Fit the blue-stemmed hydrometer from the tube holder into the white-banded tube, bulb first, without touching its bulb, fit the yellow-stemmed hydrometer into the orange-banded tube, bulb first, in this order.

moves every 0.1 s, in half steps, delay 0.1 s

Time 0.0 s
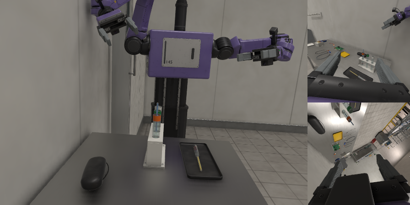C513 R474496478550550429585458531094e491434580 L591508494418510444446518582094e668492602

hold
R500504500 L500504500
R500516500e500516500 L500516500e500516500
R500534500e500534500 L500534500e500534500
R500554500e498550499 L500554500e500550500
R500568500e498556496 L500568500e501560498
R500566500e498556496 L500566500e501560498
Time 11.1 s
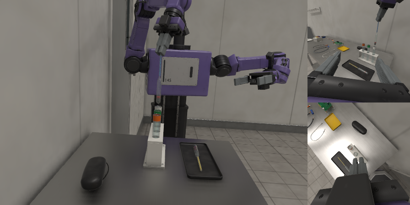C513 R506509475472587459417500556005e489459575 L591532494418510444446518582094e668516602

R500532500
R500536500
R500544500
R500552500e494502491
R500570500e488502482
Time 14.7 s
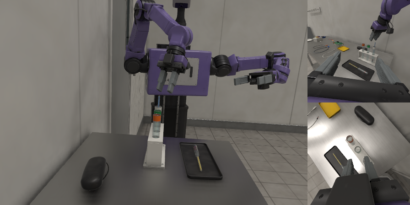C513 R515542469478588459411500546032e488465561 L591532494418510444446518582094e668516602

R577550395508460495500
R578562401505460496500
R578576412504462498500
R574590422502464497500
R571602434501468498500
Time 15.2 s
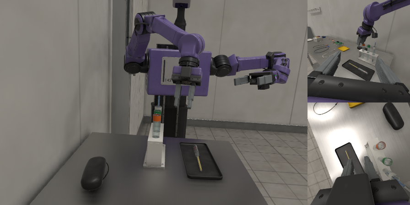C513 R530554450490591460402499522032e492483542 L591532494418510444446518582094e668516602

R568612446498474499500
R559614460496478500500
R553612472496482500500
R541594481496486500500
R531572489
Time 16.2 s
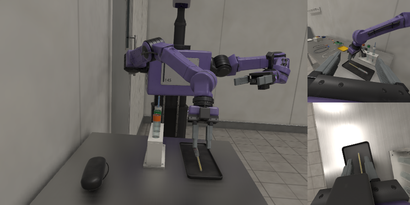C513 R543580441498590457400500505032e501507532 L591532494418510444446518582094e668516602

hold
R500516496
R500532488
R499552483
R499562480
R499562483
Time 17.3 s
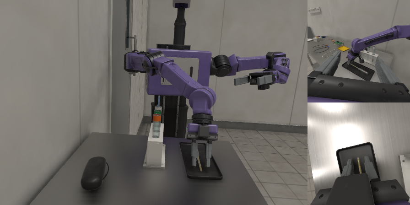C513 R543595437498590457400500505032e504523530 L591532494418510444446518582094e668516602

hold
hold
R500500500
hold
hold
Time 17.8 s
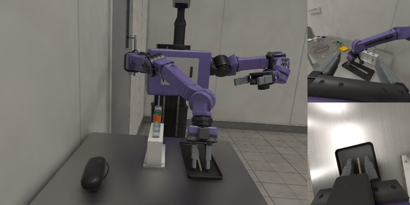C513 R543596437498590457400500505032e504523531 L591532494418510444446518582094e668516602

R500500500500500500468
hold
hold
hold
hold
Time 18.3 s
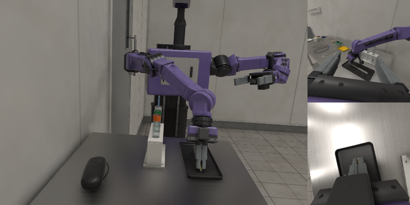C513 R543596437498590457400500505005e504523531 L591532494418510444446518582094e668516602

hold
R500480500
R500460500
R499434497496496500500e483442501
R496416495489492498500
R494396491478484498500
R492382490469478497500
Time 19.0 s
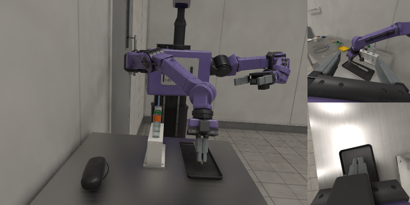C513 R543586436499589454400501502005e501511531 L591532494418510444446518582094e668516602

R490372489463474495500
R490368489461470494500
R488368490461470494500
R488372490459470493500
R487376491459470493500
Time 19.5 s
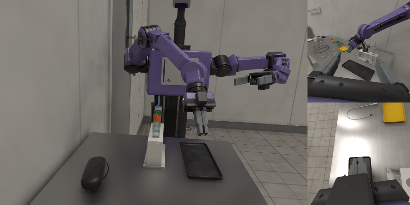C513 R541561434513574434401502484005e494488539 L591532494418510444446518582094e668516602

R486378496459470490500
R482382498460472488500
R481386500459472486500
R477392502460472484500
R476396504459472483500e495458544
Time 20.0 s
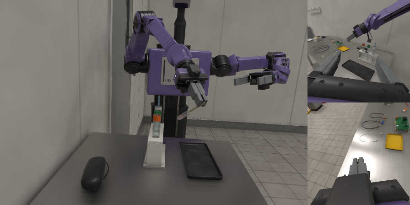C513 R538537433532551420407501464005e489475548 L591532494418510444446518582094e668516602

R473404509460474481500e500466540
R471410512461474480500e498474532
R464416515460474477500e481480521
R460422517460474477500e465484511
R454430520460476474500
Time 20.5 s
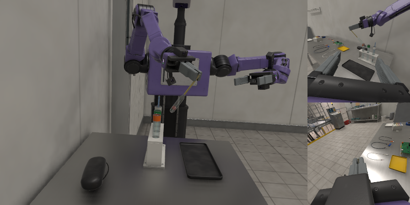C513 R532519435552523418415501447005e486469554 L591532494418510444446518582094e668516602

R452436524461478472500
R447446528462478471500
R442458531463478469500
R434472536463480469500
R429482540464480467500
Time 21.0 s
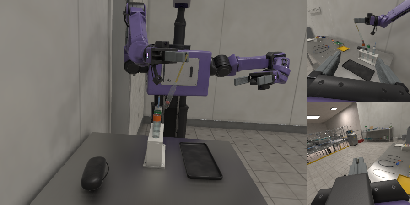C513 R522507440565492425424501435005e474469552 L591532494418510444446518582094e668516602

R425492542465482466500
R427500543467484467500
R436502537472486473500
R451504528480490480500
R470502517
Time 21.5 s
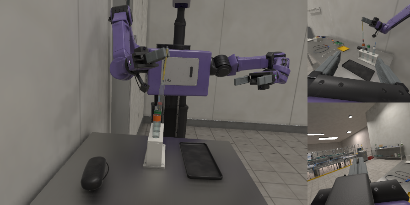C513 R509506448568462437432500427005e460475547 L591532494418510444446518582094e668516602

R487502509494496494500
R498500503497498498500
hold
hold
hold
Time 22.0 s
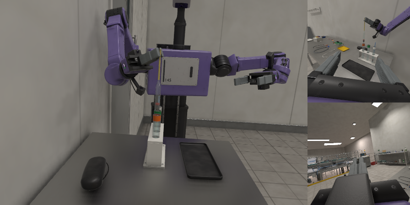C513 R506506449568457440434500425005e458477546 L591532494418510444446518582094e668516602

R499512502
R499522502
R499532502
R500536500
R500544500
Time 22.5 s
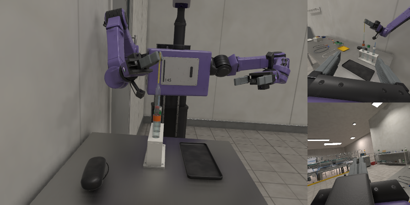C513 R506510450568457440434500425005e458478545 L591532494418510444446518582094e668516602

R500554500
R500570500
R500586500
R500600500
R500606500
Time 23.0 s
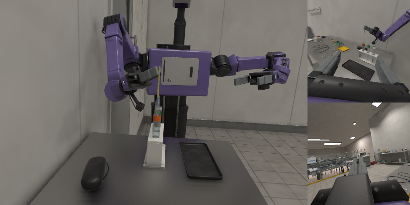C513 R506524450568457440434500425005e457487538 L591532494418510444446518582094e668516602

R500606500
R500604500
R499592502
R499578502
R499558502
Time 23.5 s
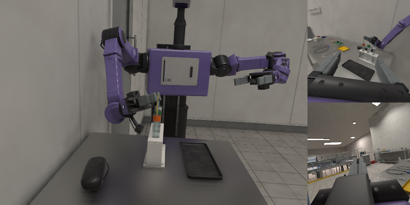C513 R506544450568457440434500425005e458500531 L591532494418510444446518582094e668516602

R500540500
hold
R500510500
hold
hold
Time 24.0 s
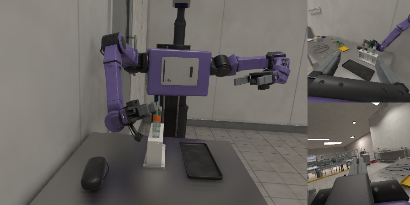C513 R506549450568457440434500425005e458504530 L591532494418510444446518582094e668516602

hold
R500500500500500500515
hold
hold
hold
hold
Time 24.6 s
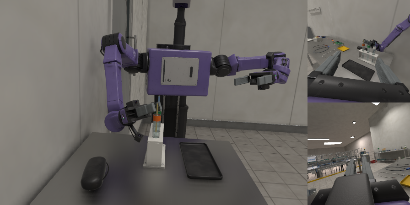C513 R506549450568457440434500425020e458504529 L591532494418510444446518582094e668516602

hold
hold
R500482500502500501503
R500460500504500505510
R500430500507500507500
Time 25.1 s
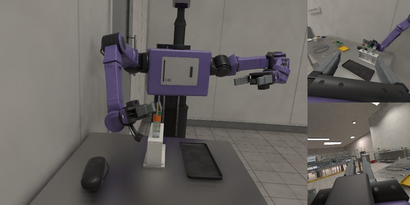C513 R506548449568457440434500425030e458502530 L591532494418510444446518582094e668516602

R502406501510500511506
R502388501513500513500
R502382501512500515506
R500380500512500515500
R500384500512500515503
